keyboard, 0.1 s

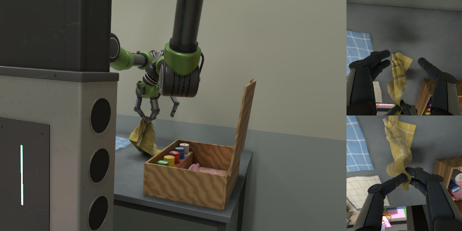R -95 243 1220, 1 100 -1, 93 -1 -36, 0, tips 0 -2 140, 12 9 145, -12 10 145. L -29 241 1391, 0 100 2, 93 1 -35, 59, tips 0 39 146, 12 -38 147, -12 -38 147. Base. Camera 1200, 1 18 98, 100 -5 0

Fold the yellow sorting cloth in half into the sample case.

R> a4 f2 s4 L> x1
